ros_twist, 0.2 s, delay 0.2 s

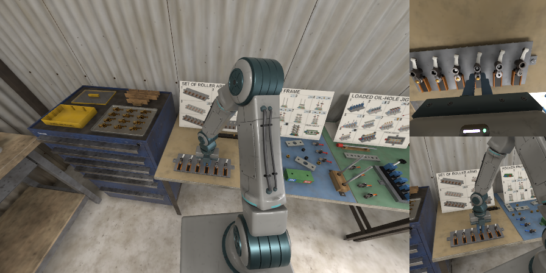R 445 99 43, 0 0 -100, -21 -98 0, 13. Base. Head -4 48. Camera 2 144 756, 67 -5 -74, -7 -100 0

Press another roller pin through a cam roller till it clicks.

twist: {linear: {x: -0.001, y: -0.003, z: 0.020}, angular: {x: 0.00, y: 0.00, z: 0.00}}
gripper: {position: 0.013}
cmd_vel: {linear: {x: 0.000, y: 0.000}, angular: {z: 0.00}}
head: {pan: 0.00, tilt: 0.00}
